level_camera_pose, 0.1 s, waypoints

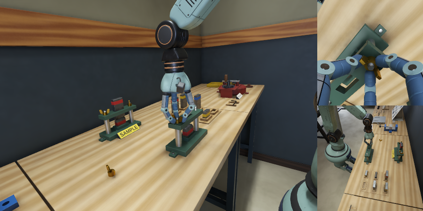R 46 188 484, 1 100 -1, -89 1 45, 18, tips 0 -19 146, 15 9 146, -14 8 146. Base. Camera 1160, -2 28 96, 100 9 0
R512547371501600499411501545018t500500500i500500500m500500500 B500500500

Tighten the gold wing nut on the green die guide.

R511547371501600499417501556003t500501498i497498496m502498497
